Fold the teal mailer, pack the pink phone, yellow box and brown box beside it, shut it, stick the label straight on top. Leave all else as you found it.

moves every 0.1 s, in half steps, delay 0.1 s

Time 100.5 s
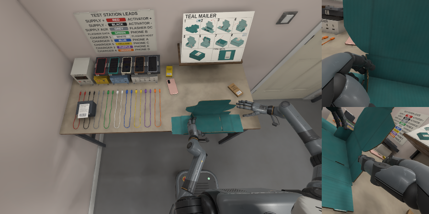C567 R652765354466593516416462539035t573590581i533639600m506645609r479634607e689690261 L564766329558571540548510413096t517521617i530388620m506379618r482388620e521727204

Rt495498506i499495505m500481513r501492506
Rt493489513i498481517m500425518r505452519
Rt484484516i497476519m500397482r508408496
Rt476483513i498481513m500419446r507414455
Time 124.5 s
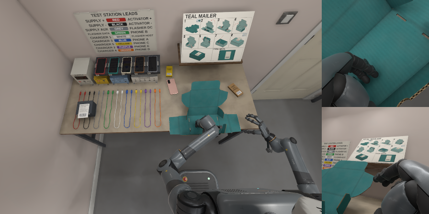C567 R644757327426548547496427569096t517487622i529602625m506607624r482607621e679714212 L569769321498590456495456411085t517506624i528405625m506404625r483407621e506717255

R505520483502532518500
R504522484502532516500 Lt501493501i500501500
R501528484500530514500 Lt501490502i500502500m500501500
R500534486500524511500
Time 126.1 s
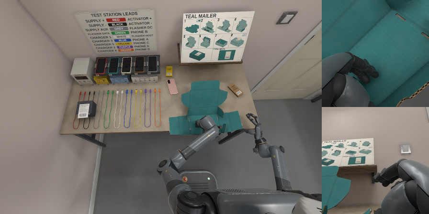C567 R640755332439536571532429563096t516486621i529602625m506607624r482607621e655724204 L569769321498590456496456410084t517505624i528405625m506403625r483407621e506717255

R445440508t501502501 Li500498500
R435446503 Lt500494501i500499500
R428458499e507494490 Lt500490502i500501500m500501500
R429468498t501502501e503498494 Lm500501500
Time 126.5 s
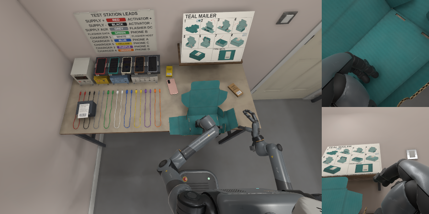C567 R628742333439535571532429563096t516486622i529602625m506607624r482607621e656723200 L569769321498590456496456410086t517507624i528405626m506403625r483407621e506717255

R455482500e497500497
Rt502502501e497502500
hold
hold
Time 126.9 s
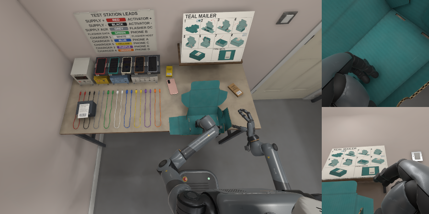C567 R620738332439535571532429563096t517488622i529602625m506607624r482607621e657722199 L569769321498590456496456411084t517505624i528405625m506404625r483407621e506717255

Rt501500500 Lt500494501
Rt501500500 Lt500495501i501500500m500499500
R497502503 Lt500496501
Lt500498501i500499500
Rt501499500
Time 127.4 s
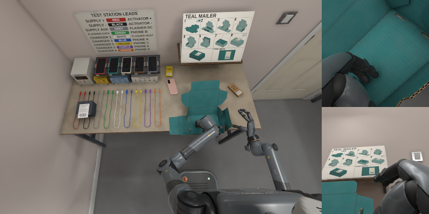C567 R620738332439535571532429563096t517488622i529602625m506607624r482607621e657722199 L569769321498590456496456411085t517506624i528405625m506403625r483407621e506717255

hold
Lt500491502i500501500
Lm500501500
R493510504t500505501i500497500m500494500r500495500
R485522507499498501500t500511501i499491500m500488500r501489500
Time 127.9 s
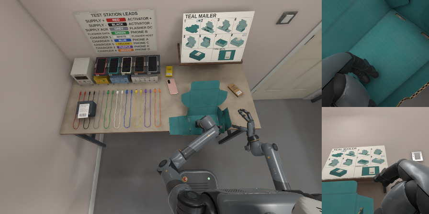C567 R620739332439535571532429563096t517488622i529602625m506607624r482607622e657722199 L569769321498590456496455411086t517507624i528405625m506403625r483407621e506717255

R480528509t500511501i499490499m500487500r501490499
R485528510500498500500t500512500m500488500r501490499
R489528509503494500500t500513500i499494499m500488500r501489500
R493528510506488500500t500513500i499490500m500488500r501488500
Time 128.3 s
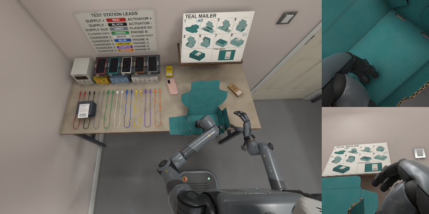C567 R617744334437535569530429563072t516502623i528590624m506591624r483593621e652724201 L569769321498589455495455411085t517506624i528405625m506404625r483407621e506717255

R493528510510482498500t500507500i499489500m500489500r501488500 Lm500499500
R493530510514476500500t501505500i500495500m500495500r500495500 Lt500494501
R493528510517472500500t501500500m500501500r500496500
R493524510518470498500t501509500i500495500m500498500 Lt500495501i500500501
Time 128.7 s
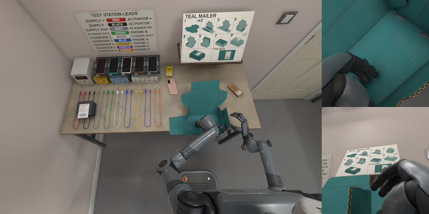C567 R615750335427529562521423561050t516513623i527580625m506580624r484581621e650726208 L569769321498590455495455411085t517506624i528405625m506404625r483407621e506717255

R493520510518470496500t502519497i499489499m500494499 Lt500496501i500499500
R493516510517470494500t502527495i499485498m500491499r500499500 Lt500497501m500499500
R494510509517470491500t501515497i499491499m500494499 Lt500495501i500499499
R494506509517470489500t499486503i501506501m500502501r500498500 Lt500492501i500501500m500501500
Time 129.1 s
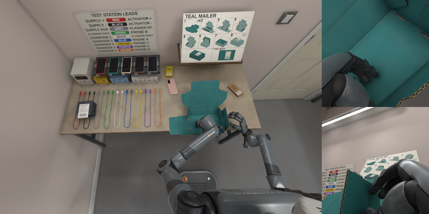C567 R613754336415524548506415552020t518535620i525568623m506574624r485579621e652727222 L569769321498590456495456410086t517507624i528406625m506403624r483407621e506717255

R497506509518470487500t499478504i501514502m500506501r500499500
R499506510517470486500i501515501m500505501 Lt500495501i500499500m500500501
R499504510517470486500i501510500r500501500 Lt500498501m500499500
R500504511517468483500e522470578 Lt500499501i500498500
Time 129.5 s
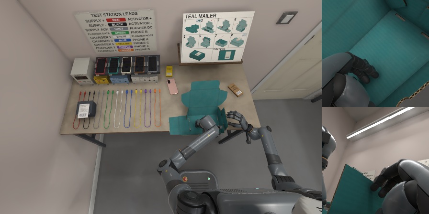C567 R612755336409526531487409539047t517516624i527581625m506578625r485578621e656724237 L569769321498590456495456410083t517504624i528406625m506404625r483407621e506717255

R502504510517470483500e519466578 Lm500498500
R504504510515470481500i500499500e512464576
R506504511517470480500i500498500e505460578 Lt500491502i500501500m500500501
R506504514515470479500i500497500e499456581
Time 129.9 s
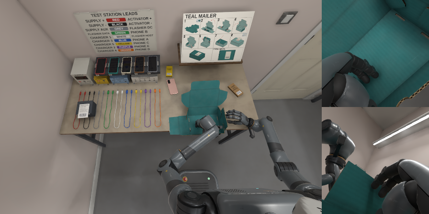C567 R612756337407535514469408522050t517515624i527584625m506578625r485579621e660718253 L569769321498590456495456411087t517508623i528406626m506403625r483407621e506717255

R504504516515472479500i500496500e495452576
R503502514513474479500i500496500
R506500511510478479500i500497500
R504500510507486479500i500498500
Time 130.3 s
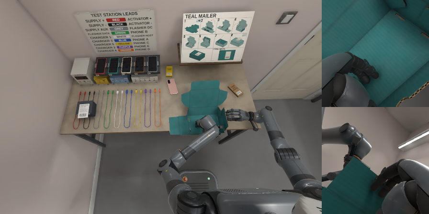C567 R614757339412547500453412503048t517515624i527579625m506578625r485579621e659708270 L569769321498590456495455411085t517506624i528407626m506404625r483407621e506717255

R492502506505492480500i500498500
R472504500503496483500i500499500
R458508500500498483500
R449514500500500480500
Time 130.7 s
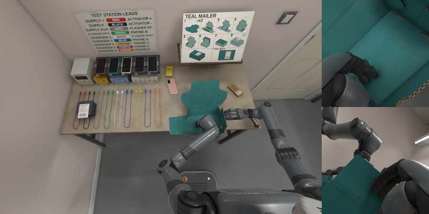C567 R611758339420559497441419497047t517515624i526577625m506578625r485579621e659707270 L569769321498590455495455411084t516506624i528407626m506404625r483407621e507717255

R459514502500502483500
R480510500500502492500i500501500
R493506501
hold
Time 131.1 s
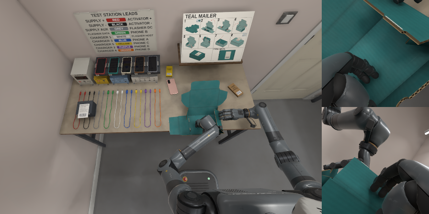C567 R605759339425567497433425497047t517514624i526578624m506578625r485579621e659710266 L569769321498590456495456411084t516506624i528407626m506404625r483407621e507717255

hold
Ri500500501
hold
hold
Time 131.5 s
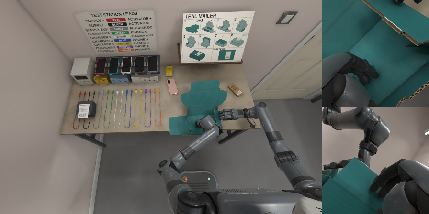C567 R605760339425567497434425497047t517514624i526578625m506578625r485579621e659710266 L569769321498590456495456411084t516506624i528407626m506404625r483407621e507717255

hold
hold
hold
R506504503500500494500
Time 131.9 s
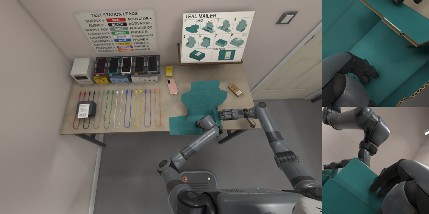C567 R605760339425567497434425497047t517514624i526578625m506578625r485579621e659711266 L569769321498590456495456411084t516506624i528407626m506404625r483407621e506717255

R513506501500500492500i500500499
R516510501500500492500
R514510503500500494500
R507508504
